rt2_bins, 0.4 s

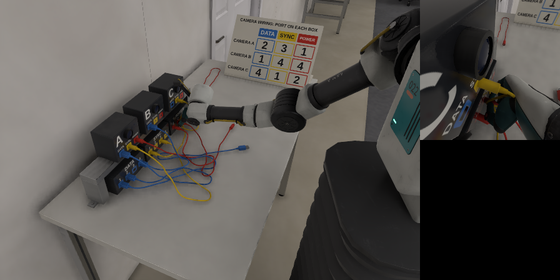R 571 -541 18, 55 9 -83, -26 -93 -27, 0, tips 15 36 105, 18 57 108, 7 45 63, -10 43 56, -22 42 51. Base. Camera 356 435 722, 8 -78 -62, -99 -11 1

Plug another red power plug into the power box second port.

0 126 129 127 128 128 128 255 128 128 128 128 128 128 128 128 128 128 128 128 128 128 128 128 128 128
